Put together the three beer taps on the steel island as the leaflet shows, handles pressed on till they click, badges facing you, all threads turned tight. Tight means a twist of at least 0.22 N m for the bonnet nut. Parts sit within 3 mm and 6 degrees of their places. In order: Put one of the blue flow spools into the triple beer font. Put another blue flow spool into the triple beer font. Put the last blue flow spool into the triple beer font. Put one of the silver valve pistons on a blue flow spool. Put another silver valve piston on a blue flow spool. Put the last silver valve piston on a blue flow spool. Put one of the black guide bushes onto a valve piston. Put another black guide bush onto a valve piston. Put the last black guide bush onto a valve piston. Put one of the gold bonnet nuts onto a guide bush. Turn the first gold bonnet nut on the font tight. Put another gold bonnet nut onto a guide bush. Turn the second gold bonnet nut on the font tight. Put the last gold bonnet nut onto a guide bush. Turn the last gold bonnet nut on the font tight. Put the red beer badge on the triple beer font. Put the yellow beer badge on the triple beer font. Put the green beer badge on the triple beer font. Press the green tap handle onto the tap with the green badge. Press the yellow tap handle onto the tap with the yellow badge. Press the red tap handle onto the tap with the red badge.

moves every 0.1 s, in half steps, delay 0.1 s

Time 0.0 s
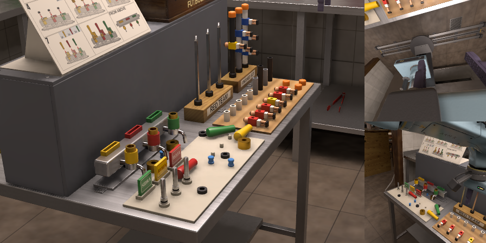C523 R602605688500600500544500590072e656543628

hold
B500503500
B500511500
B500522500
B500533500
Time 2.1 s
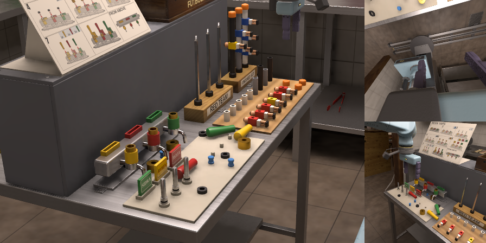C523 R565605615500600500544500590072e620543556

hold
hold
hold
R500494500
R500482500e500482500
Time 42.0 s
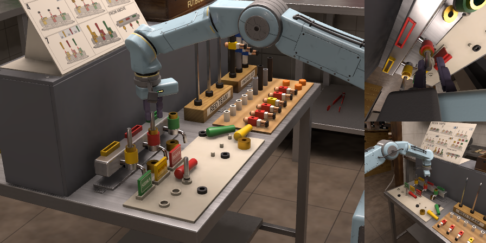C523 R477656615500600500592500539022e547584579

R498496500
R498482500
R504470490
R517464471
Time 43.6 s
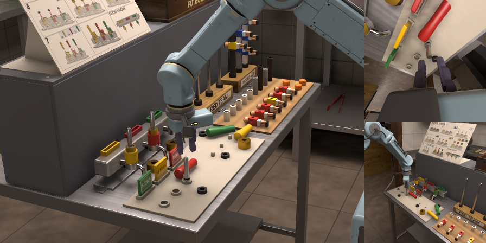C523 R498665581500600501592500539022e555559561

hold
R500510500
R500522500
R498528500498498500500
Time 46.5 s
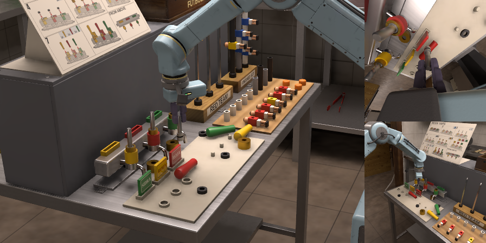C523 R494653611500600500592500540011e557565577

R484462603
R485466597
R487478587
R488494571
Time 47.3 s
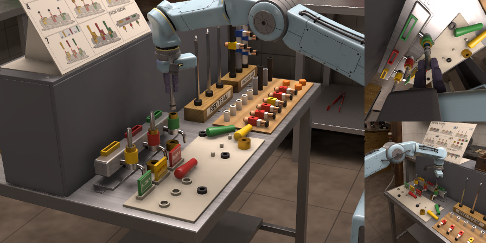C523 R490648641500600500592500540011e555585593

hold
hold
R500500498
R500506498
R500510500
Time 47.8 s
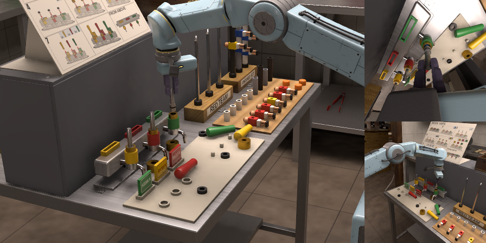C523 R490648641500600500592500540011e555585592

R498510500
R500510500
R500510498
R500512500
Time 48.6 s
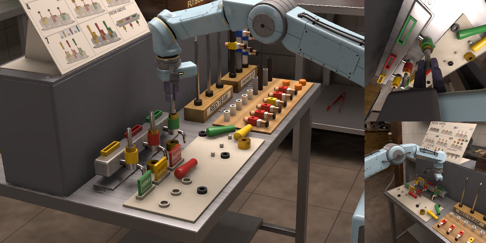C523 R490653640500600500592500540011e554587593

R500510500
R500510500
R500510500
R500508500
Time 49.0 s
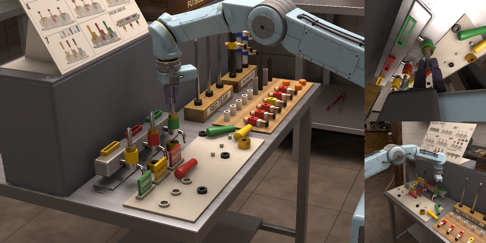C523 R490656641500600500592500540011e554587593

R500500500
hold
hold
hold
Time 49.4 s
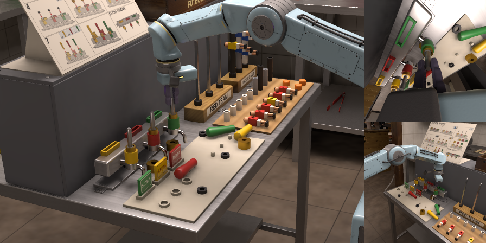C523 R490656641500600500592500540011e554587593

hold
hold
R500500500500500500523
hold
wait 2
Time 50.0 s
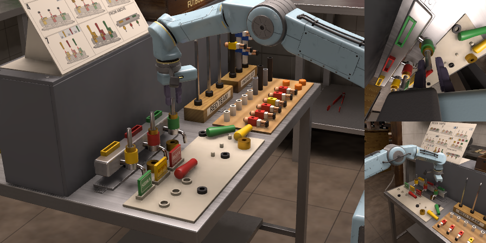C523 R490656640500600500592500540032e554587593

hold
R500490500
R498476498
R508468489500498500500
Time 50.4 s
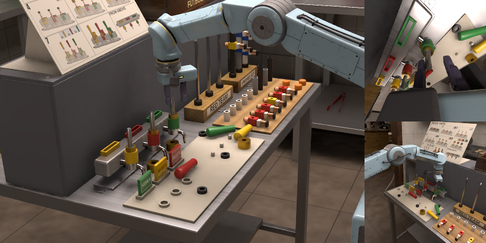C523 R490654640500600500592500540034e554587593

R526472478500496500500
R544494467500494500500
R554526459500492500500
R559550455500490500500
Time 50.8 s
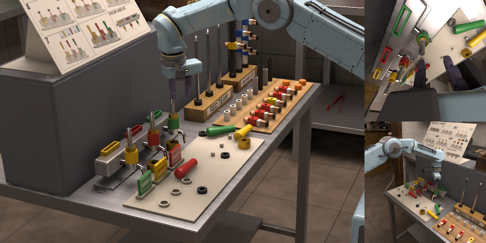C523 R496651635500600500590500543034e559572589

R563558452500490500500
R568560449498490500500
R568562447498490500500
R568562449500490498500
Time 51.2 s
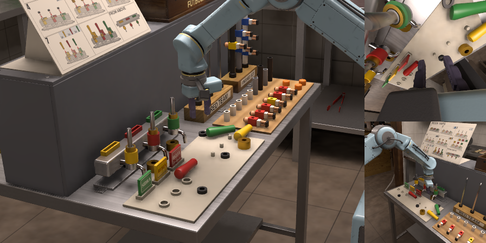C523 R510664624500600500587501550034e564563586

R565558451500492498500
R554554459500492500500
R530544477
R512532492
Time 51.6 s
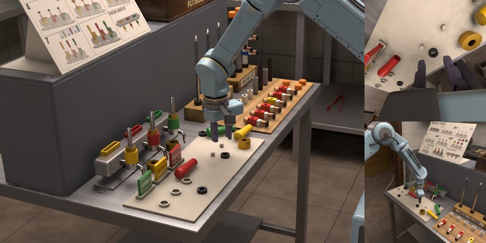C523 R523676614500600500583500555034e565562585

hold
R500504500
hold
hold
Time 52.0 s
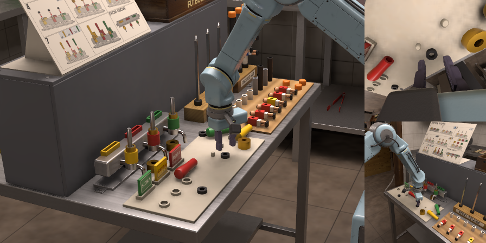C523 R523679614500600500584500555034e564563586

R500514500
R500528498
R498530500
R498524500
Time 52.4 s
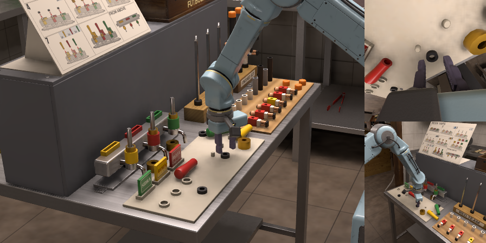C523 R523683614500600500584500555034e562566587

R500514500
hold
hold
R502500500500500498486
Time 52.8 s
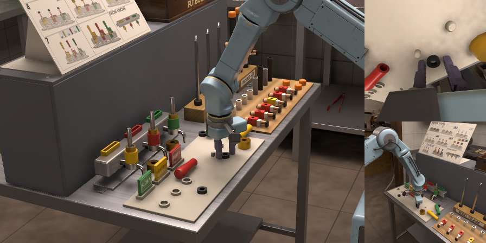C523 R523686614500600500584500555034e562567587

R504500503
R504500503
hold
R500500500500500500493
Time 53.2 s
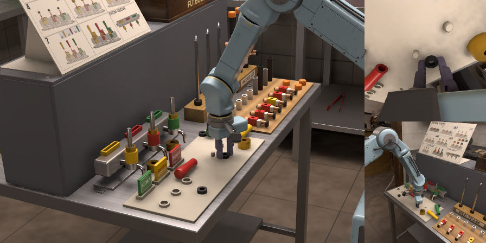C523 R524686614501600500584500555023e562567587

hold
hold
R498484502
R491466507
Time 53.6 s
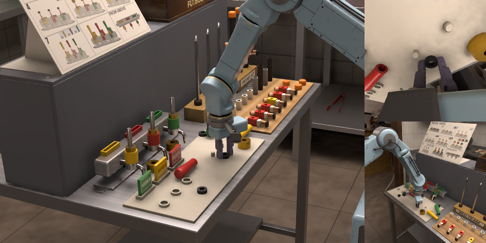C523 R523684614501600500584499555023e562567587

R470446521
R449432536
R438426544
R435424546
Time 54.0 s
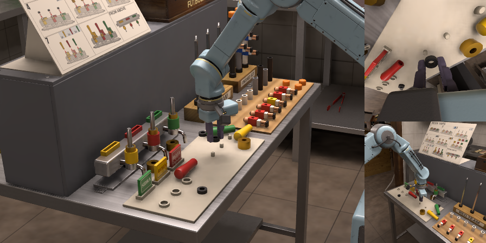C523 R514671621501600500584499555023e563565586

R435424546
R433424547500498502500
R435424546
R439428544
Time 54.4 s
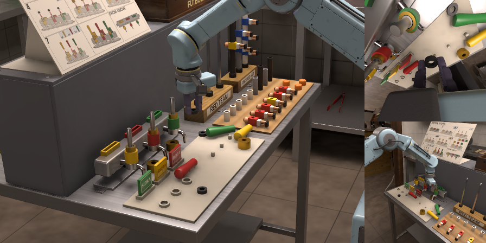C523 R500654631500600500583500556023e561569588

R444442539
R451458534
R463478526
R477504514
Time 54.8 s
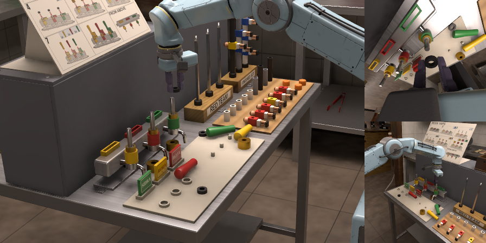C523 R490644639500600500583500556023e555582591

R491522507
R498518502
hold
R500500500
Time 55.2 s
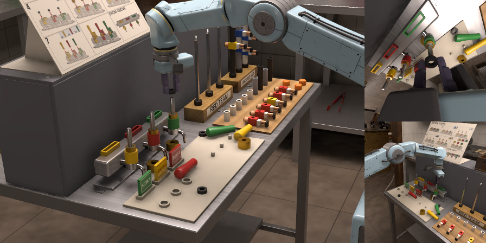C523 R488647639500600500583500556023e554585592

hold
R500502500
R500508500
R500510500
R500512502
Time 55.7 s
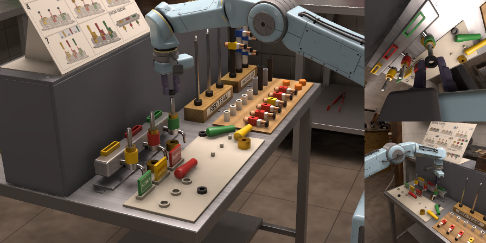C523 R488648639500600500583500556023e554586592

R502512500
R502512500
R500510500
R500510500
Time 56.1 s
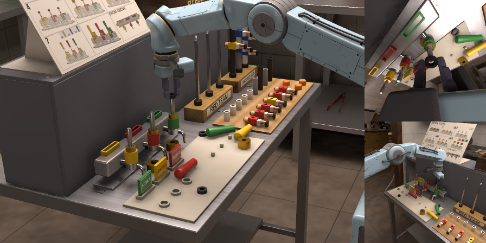C523 R489651640500600500583500556023e554586593

R500512500
R500510500
R500512500
R500512500
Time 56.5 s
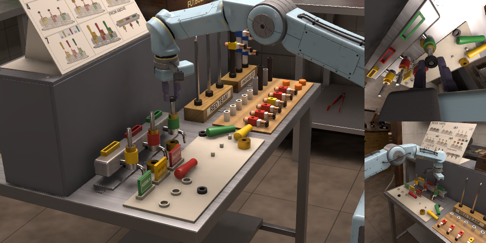C523 R489653640500600500583500556023e554587593

R500512500
R500512500
R500512500
R500512500
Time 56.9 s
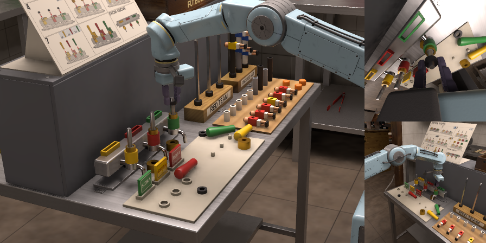C523 R489656640500600500583500556023e554588593

R500512500
R500510500
R500510500
R500512500
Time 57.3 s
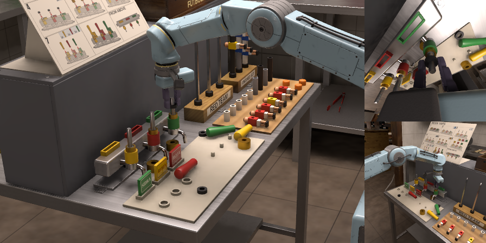C523 R489658640500600500583500556023e553589593

R500512500
R500512500
R500512500
R500512500
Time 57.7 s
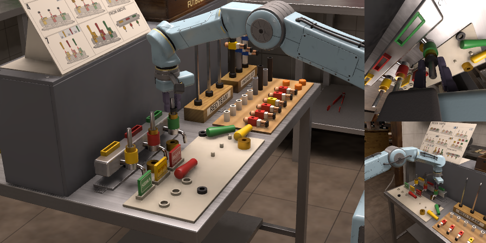C523 R489661640500600500583500556023e553590593

R500510500
R500510500
R500508500
hold
